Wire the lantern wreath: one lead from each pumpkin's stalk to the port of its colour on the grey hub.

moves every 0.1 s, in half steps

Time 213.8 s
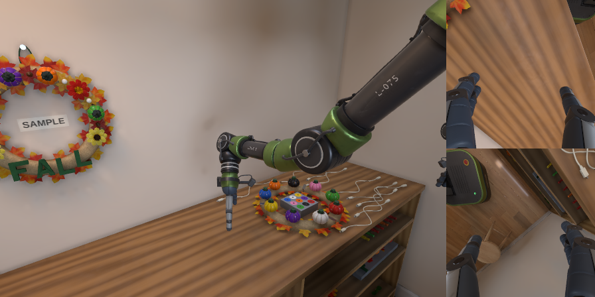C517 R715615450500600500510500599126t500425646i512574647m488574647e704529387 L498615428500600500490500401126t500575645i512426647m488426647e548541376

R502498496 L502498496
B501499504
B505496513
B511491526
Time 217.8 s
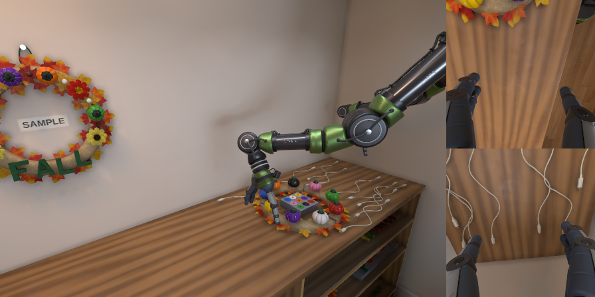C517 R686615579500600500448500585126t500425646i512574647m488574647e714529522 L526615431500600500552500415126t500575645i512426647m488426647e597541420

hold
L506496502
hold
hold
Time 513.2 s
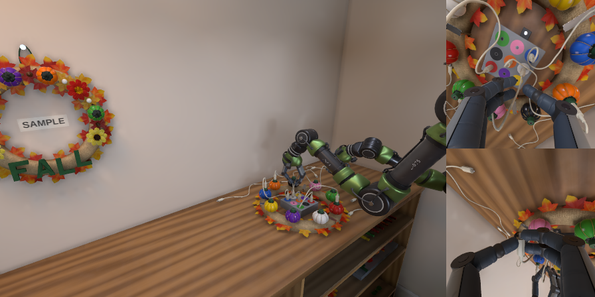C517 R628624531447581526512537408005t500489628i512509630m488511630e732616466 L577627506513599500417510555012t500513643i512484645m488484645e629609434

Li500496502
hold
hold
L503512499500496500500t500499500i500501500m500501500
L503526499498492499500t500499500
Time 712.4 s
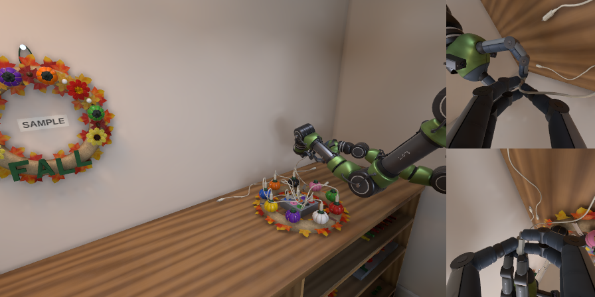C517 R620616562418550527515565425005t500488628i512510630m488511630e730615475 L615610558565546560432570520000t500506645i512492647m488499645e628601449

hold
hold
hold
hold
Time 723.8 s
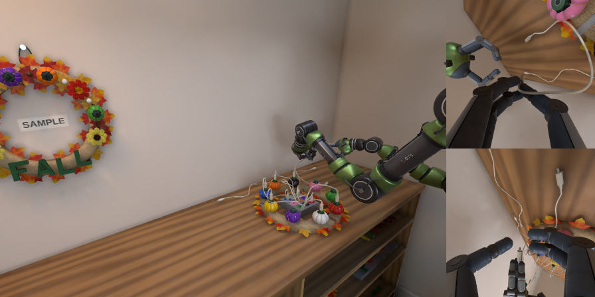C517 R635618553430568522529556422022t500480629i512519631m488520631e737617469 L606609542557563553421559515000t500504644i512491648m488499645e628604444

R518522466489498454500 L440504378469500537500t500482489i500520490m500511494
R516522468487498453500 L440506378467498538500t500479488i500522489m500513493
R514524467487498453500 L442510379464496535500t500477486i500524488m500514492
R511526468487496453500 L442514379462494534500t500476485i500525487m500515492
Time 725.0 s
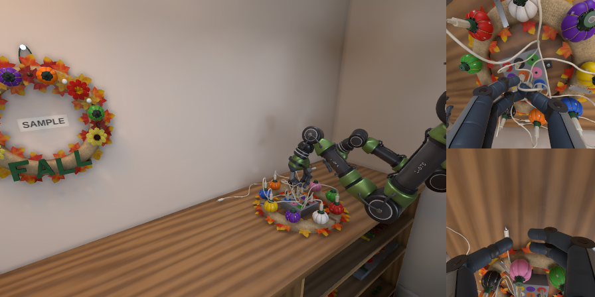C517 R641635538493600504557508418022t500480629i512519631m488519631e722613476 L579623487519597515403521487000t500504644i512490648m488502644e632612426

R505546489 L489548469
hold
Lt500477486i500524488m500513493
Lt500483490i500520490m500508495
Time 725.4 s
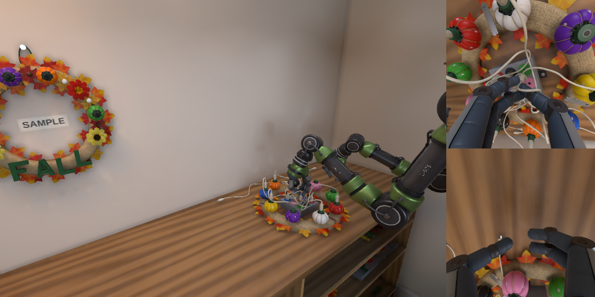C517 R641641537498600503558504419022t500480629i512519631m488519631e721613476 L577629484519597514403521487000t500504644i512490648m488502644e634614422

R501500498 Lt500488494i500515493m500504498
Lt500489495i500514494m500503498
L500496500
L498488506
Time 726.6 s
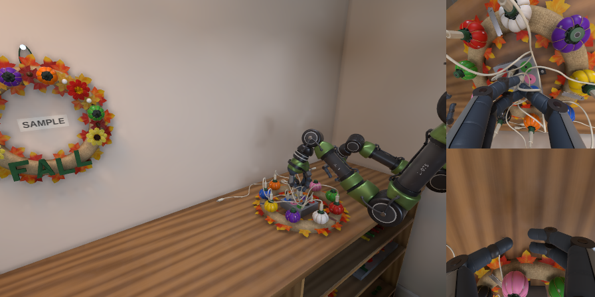C517 R641641537498600503558504419022t500480629i512519631m488519631e721613476 L577624483519597514403520487000t500504644i512490648m488500644e633613424

hold
hold
hold
L498498510
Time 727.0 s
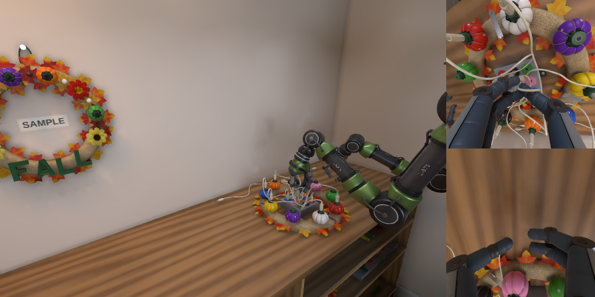C517 R641641537498600503558504419022t500480629i512519631m488519631e721613476 L578624483519597514403521487000t500504644i512490648m488500644e633613423

L493498521
L493496532
L494494534
L498484532
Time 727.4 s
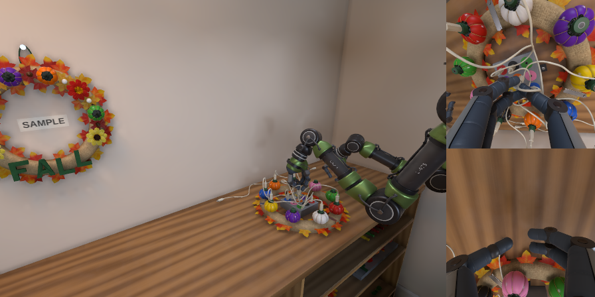C517 R641641537498600503558504419022t500480629i512519631m488519631e721613476 L577624487519597514403521486000t500504644i512490648m488500644e631612426

L503478525
L505480515
L503486508
hold
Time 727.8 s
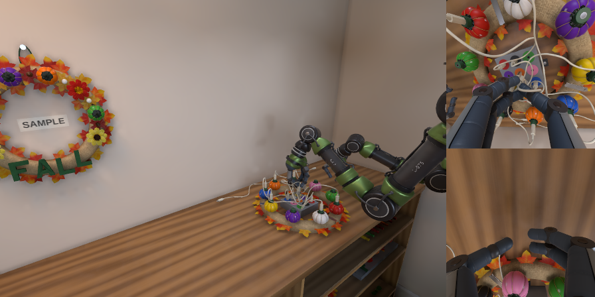C517 R641641537498600503558504419022t500480629i512519631m488519631e721613476 L577621490519597514403521487000t500504644i512490648m488500644e630611429

hold
hold
L508496482497500501500
L513494464
L516496450
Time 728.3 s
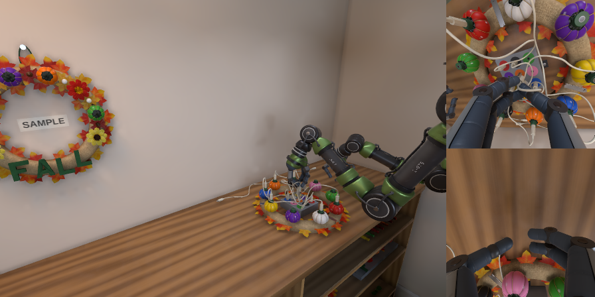C517 R641641537498600503558504419022t500480629i512519631m488519631e721613476 L577621488518597513403520486000t500504644i512490648m488500644e630611428

L517504449
L514514460
L511526474
L506536485
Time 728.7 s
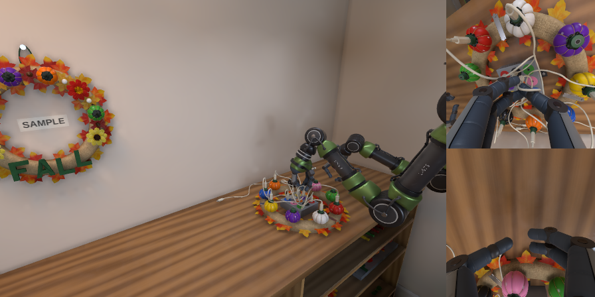C517 R641641537498600503558504419022t500480629i512519631m488519631e721613476 L579622482518597513403520486000t500504644i512490648m488500644e634613423

L503540493
L502540496
L503536499
L502524501
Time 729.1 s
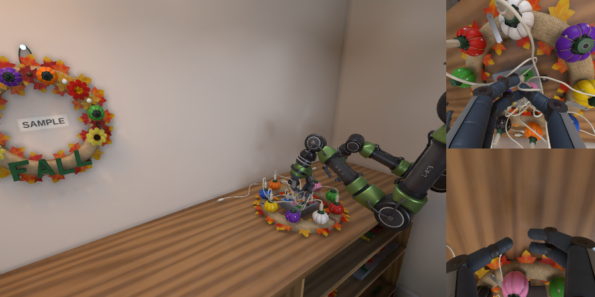C517 R641641537498600503558504419022t500480629i512519631m488519631e721613476 L580629481518597513403520486000t500504645i512490648m488500644e636614420

hold
hold
hold
L503500499
hold
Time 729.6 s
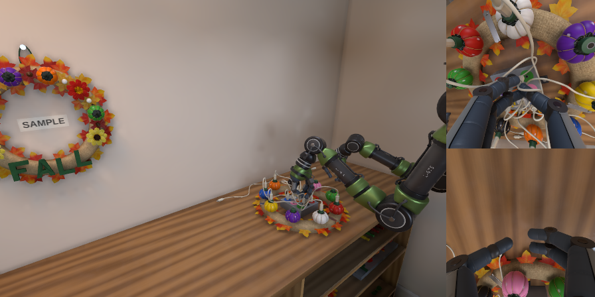C517 R641641537498600503558504419022t500480629i512519631m488519631e721613476 L580631481518597513403520486000t500504644i512490648m488500644e637615420

L503500499
L504506506492500503500
L504514512484500506500
L500514515479500509500
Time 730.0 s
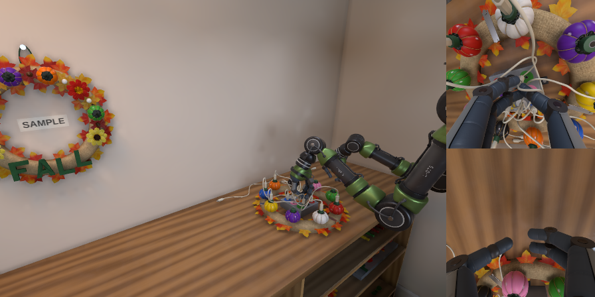C517 R641641537498600503558504419022t500480629i512519631m488519631e721613476 L580632482517598508403518485000t500504644i512490648m488500644e637614421

L494510515481500509500
L488504512486500507500
L485500509
L491498505
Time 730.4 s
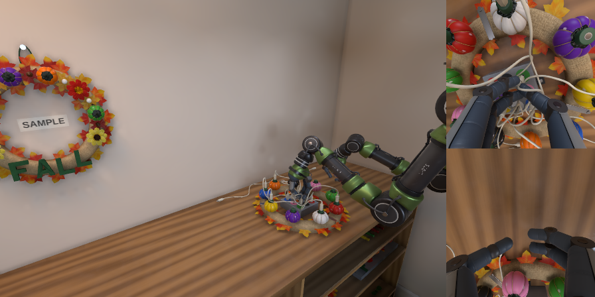C517 R641641537498600503558504419022t500480629i512519631m488519631e721613476 L578633484513599501402513484000t500504645i512490648m488500644e635613424

L497496501
hold
hold
hold
R488498502493506497500t500499500i500501500 L503496499502500496500
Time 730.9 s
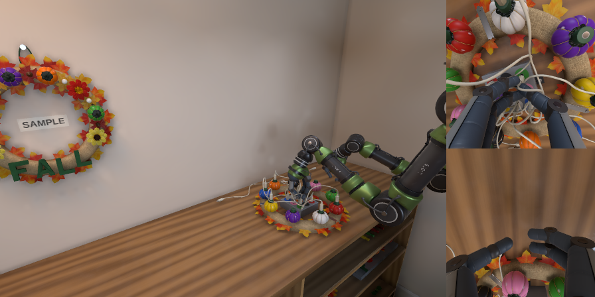C517 R641641537498600503558504419022t500480629i512519631m488519631e721613476 L578633484513599501402513484000t500504645i512490648m488500644e635613425

R475496503487512495500 L501496498502500494500
R461496505479518493500 L501502498
R454498507477522493500 L501512498
R450498510476526490500 L503518499
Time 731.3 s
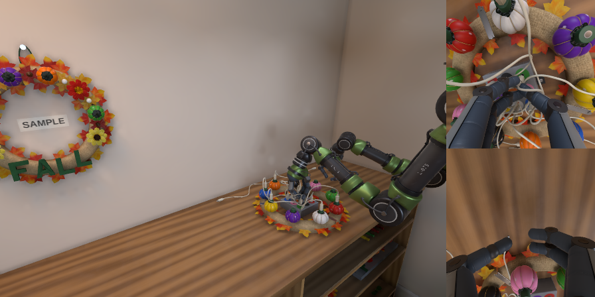C517 R635641538502600492550493414023t500479629i512520631m488519631e714609481 L577634484516599501402516484000t500504645i512490648m488500644e634613425

R450500510477528488500 L503518497
R451504508477528488500 L503512499
R452510506479528489500
R456520506482524490500 L503504499t500488494i500515493m500506497
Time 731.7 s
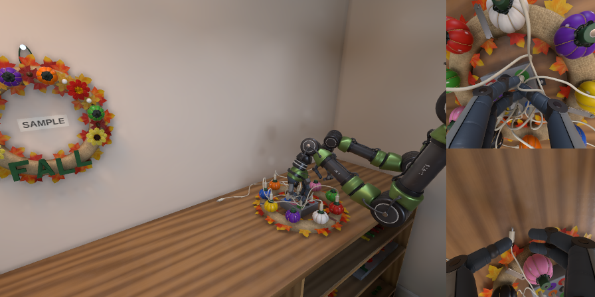C517 R627642539506598479536479409023t500479629i512520631m488519631e703602487 L578636484516599502402516484000t500504644i512490648m488500644e635613424

R464530504485520489500 Lt500486492i500517492m500508496
R477526503490514494500 Lt500483490i500519491m500510495
R488516502 Lt500481489i500521490m500512494
Lt500479487i500523488m500513493
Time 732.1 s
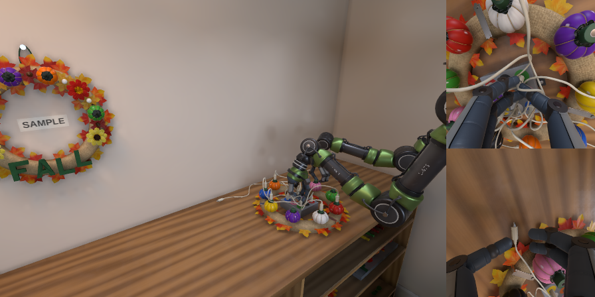C517 R623646539508596473528472408023t500479629i512520631m488519631e696596491 L578636484516599501402516484000t500503644i512490648m488501644e635613424

Lt500477485i500525487m500515492
hold
hold
R500516500502498501500 L503508499498500499500
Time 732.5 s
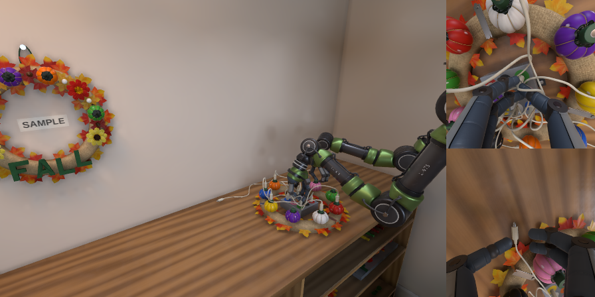C517 R623646539508596473528472408023t500479629i512520631m488519631e696596491 L578636484516599502402516484000t500503644i512490648m488502644e635613424

R500532500502496501500 L500518500m500513492
R500546500 L502526501
R500550500 L503532499
R500546500500498500500 L503528499
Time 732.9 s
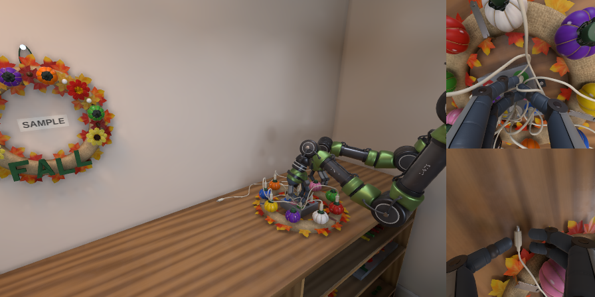C517 R623653539508596474529473408023t500479629i512520631m488519631e696596491 L577638484516599501402516484000t500502643i512489648m488502644e635613424

R500540500
R500526500 L504512500499498497500
L505504498
L504498500
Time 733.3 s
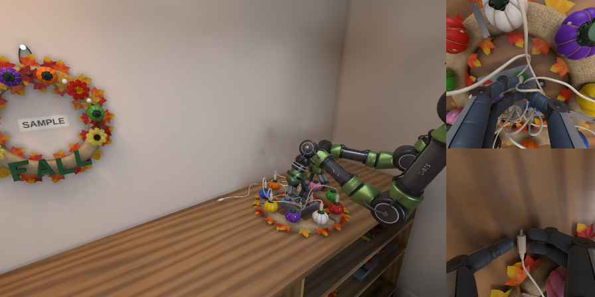C517 R623656540508596474530473408021t500482627i512520631m488519631e696596491 L577638484517599501403516484000t500502643i512489648m488502644e635613424

Rt500497502 L504494500500500500500
Rt500496503 L504492500
Rt500495504
Rt500494504 Li500526487
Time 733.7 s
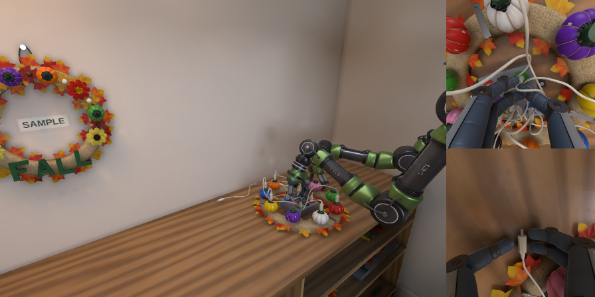C517 R623656540508596474530473408020t500482627i512520631m488519631e696596491 L578637484517599500403516484000t500502643i512490648m488502644e635613424

hold
Rt500493505
Rt500492505
L503498499
Rt500491505
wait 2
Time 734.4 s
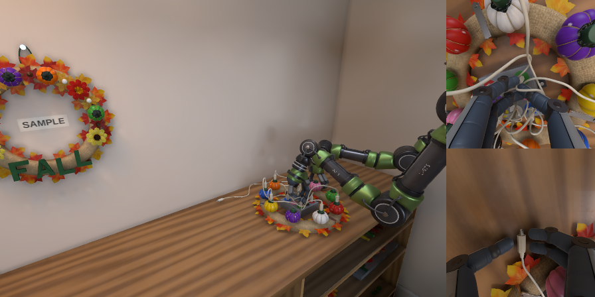C517 R623656540508596475530473408021t500481629i512520631m488519631e696596491 L578637484516599501403516484000t500502643i512490648m488502644e635613424

R505506498494500515500t500497504i500497500m500497500
R505506498489500526500t500503502i500495500m500495500 Lt500485491i500519490m500507495
R507506499489500526500t500504501i500495500m500495500 Lt500503498i500504495m500492500
Rt500505501i500495500m500495500 Lt500518502i500490498m500479503
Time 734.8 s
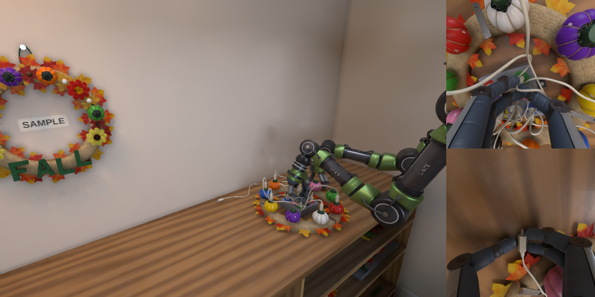C517 R622656540498596471532473409012t500486629i512515631m488515631e700599491 L578638484517599501403516484000t500505643i512490647m488498643e635613424

Rt500504501i500495500m500495500 Lt500522502i500487499m500478503
Rt500504501i500495500m500495500 Lt500520503i500485501m500480503
R504502495t500499501i500497500m500500499 Lt500514501i500492500m500485501
Rt500503498i500497498m500497498 Li500498500m500489501
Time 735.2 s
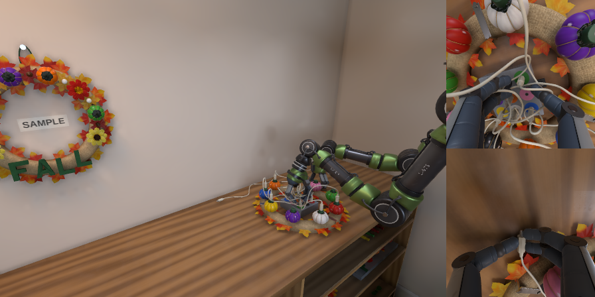C517 R623656540496595470533473410007t500488629i512512632m488513631e702600491 L578637484516599501403516484032t500526645i512476646m488478646e635613424

Rt500507495i500495496m500494496 Lm500491501
Rt500510493i500493495m500491495 Lt500496499i500503499m500502500
Rt500509495 Lt500485496i500510497m500511497
Ri500493497m500491496 Lt500476492i500516495m500519495
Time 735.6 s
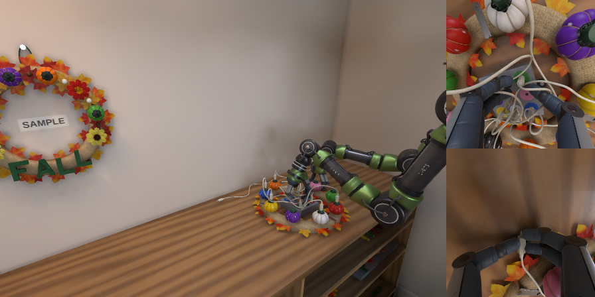C517 R623657539496595470533473410004t500491627i512511630m488512630e702600491 L578637484516599501403516484019t500518643i512482645m488482645e635613424

Rt500504498i500496498m500494497 Lt500478491i500517495m500519494
Rt500504499 Lt500510504i500492503m500491503
Rt500505498i500495498m500493497 Lt500519507i500486504
Rt500507497i500494497m500492496 Lt500520507i500484504
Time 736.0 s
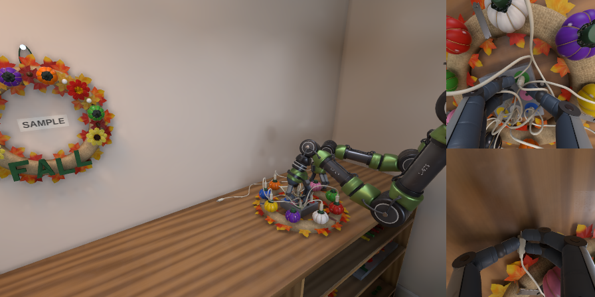C517 R623657539496595470533473410004t500490628i512511630m488512631e702600491 L578637484517599501403516484023t500521645i512480646m488481646e635613424

Rt500508495i500493496m500491495 L502500501t500508502i500494501
Rt500507496 Lt500503501m500496501
Li500501500m500496500
hold
hold
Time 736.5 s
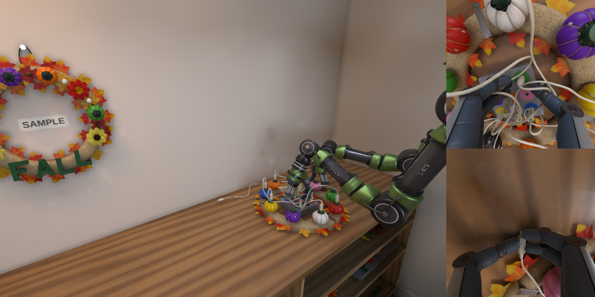C517 R623657539496595470533473410004t500491627i512511630m488512631e702600491 L578638484517599501403516484032t500526646i512477647m488477646e635613424

R498498510505500487500
R494496519509500473500
R489494532509500473500 L503498499t500499500
R486494540 Lm500498501
